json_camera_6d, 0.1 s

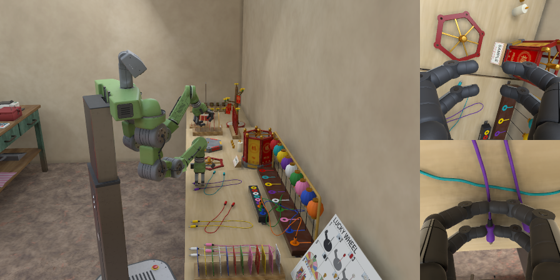R -59 262 2214, 0 94 34, 0 34 -94, 0, tips 18 -6 131, 18 5 131, -18 12 129, -18 -12 130. L -22 -113 2400, 39 68 62, 84 -54 8, 28, tips 18 22 131, 18 -22 131, -18 -22 131, -18 22 131. Base. Camera 1019, 0 -94 -34
{"right": {"position": [-0.059, 0.262, 2.214], "rotation": [1.000, -0.004, -0.001, 0.000, 0.340, -0.940], "gripper": 0.000, "thumb": [0.018, -0.006, 0.131], "index": [0.018, 0.005, 0.131], "middle": [-0.018, 0.012, 0.129], "ring": [-0.018, -0.012, 0.130]}, "left": {"position": [-0.022, -0.113, 2.400], "rotation": [-0.391, -0.487, 0.781, 0.836, -0.543, 0.080], "gripper": 0.028, "thumb": [0.018, 0.022, 0.131], "index": [0.018, -0.022, 0.131], "middle": [-0.018, -0.022, 0.131], "ring": [-0.018, 0.022, 0.131]}, "base": [0.000, 0.000, 0.000]}

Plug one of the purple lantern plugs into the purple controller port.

{"right": {"position": [-0.059, 0.268, 2.218], "rotation": [1.000, 0.002, 0.001, 0.000, 0.349, -0.937], "gripper": 0.000, "thumb": [0.019, 0.018, 0.109], "index": [0.018, -0.028, 0.097], "middle": [-0.018, -0.020, 0.101], "ring": [-0.018, 0.020, 0.101]}, "left": {"position": [-0.022, -0.113, 2.400], "rotation": [-0.391, -0.488, 0.780, 0.836, -0.543, 0.079], "gripper": 0.028, "thumb": [0.018, 0.022, 0.131], "index": [0.018, -0.022, 0.131], "middle": [-0.018, -0.022, 0.131], "ring": [-0.018, 0.022, 0.131]}, "base": [0.000, 0.000, 0.000]}
